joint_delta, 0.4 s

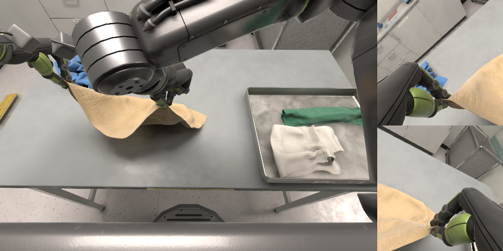R joints 115 0 -94 114 83 -102 132, 355 55 1009, 0 1 -100, 93 -36 0, 0, tips 13 37 125, 23 47 124, 7 49 126, -10 43 56, -22 42 51. L joints 101 81 -83 131 76 -75 47, 406 293 1016, 1 0 -100, -99 10 -1, 0, tips 14 -41 125, 25 -46 124, 8 -50 125, -10 -43 56, -22 -41 51. Torso joints 372. Base. Head 0 58. Camera 91 3 1326, 53 0 -85, 0 -100 0

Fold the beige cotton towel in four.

R612615540550578549355500t505532486i497487494m497486492r500500500l500500500 L591425563498599375557500t505469486i493512495m497514492r500500500l500500500 B500500500
